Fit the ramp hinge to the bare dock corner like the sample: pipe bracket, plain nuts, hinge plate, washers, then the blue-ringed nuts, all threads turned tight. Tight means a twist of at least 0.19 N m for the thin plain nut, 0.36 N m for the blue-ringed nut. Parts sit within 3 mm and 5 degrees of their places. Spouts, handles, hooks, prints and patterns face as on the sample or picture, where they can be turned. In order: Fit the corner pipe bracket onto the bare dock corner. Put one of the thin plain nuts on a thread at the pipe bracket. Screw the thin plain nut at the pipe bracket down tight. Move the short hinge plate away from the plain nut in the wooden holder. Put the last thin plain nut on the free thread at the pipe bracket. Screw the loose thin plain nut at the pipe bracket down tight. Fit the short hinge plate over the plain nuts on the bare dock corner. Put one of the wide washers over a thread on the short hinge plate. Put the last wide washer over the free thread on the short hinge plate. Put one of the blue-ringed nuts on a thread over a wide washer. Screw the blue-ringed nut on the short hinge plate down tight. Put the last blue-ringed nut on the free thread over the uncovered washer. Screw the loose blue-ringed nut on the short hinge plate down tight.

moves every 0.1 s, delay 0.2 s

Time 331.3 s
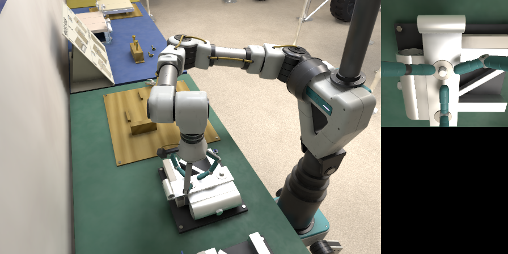C541 R502663374500600499516501599030t500479667i519511667m482510667e495599463

R530483561501475500500i500500501
R532492566500472500500
R533500567501470500500e514507564
R532508566501469499500
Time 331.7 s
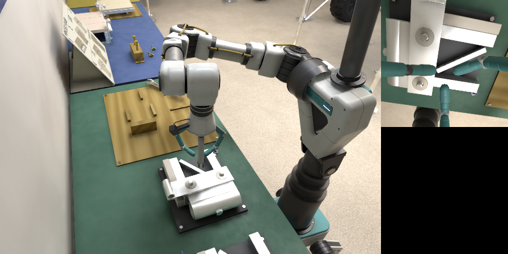C541 R510654391499600500492500600028t500480667i518510667m482510667e497598481

R529522559501468499500
R525536549501470499500
R517546534501476499500
R511547520501484500500
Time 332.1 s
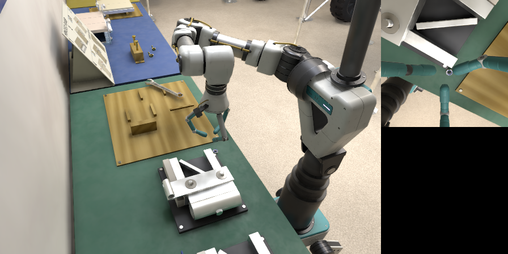C541 R520659414499600499456501590028t500480667i518510668m482510667e503604501

R506538510501491500500
R504526504
R502514501
hold
